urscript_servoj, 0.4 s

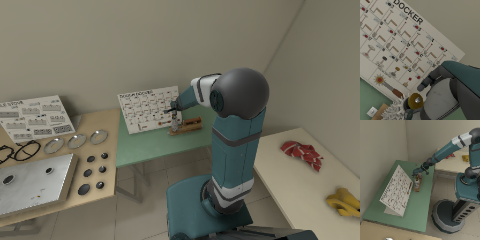R joints -10 14 124 5 8, 551 108 192, 0 9 -100, 100 6 1, 27, tips 15 18 124, 15 77 126, 6 43 74. Torso joints 691. Base. Head -10 50. Camera 16 160 778, 63 -11 -77, -17 -98 0
servoj([-0.1774, 0.2432, 2.1610, 0.0785, 0.1473])
rq_move(185)
set_thumb([0.015, 0.018, 0.124])
set_index([0.015, 0.077, 0.126])
set_middle([0.006, 0.043, 0.074])
set_torso([0.691])
set_base([0.000, 0.000, 0.0000])
set_head([-0.1742, 0.8739])

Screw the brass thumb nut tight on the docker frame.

servoj([-0.2371, 0.2272, 2.2161, -0.0493, -0.5918])
rq_move(205)
set_thumb([0.015, 0.024, 0.123])
set_index([0.015, 0.067, 0.125])
set_middle([0.006, 0.043, 0.073])
set_base([0.000, 0.000, 0.0001])
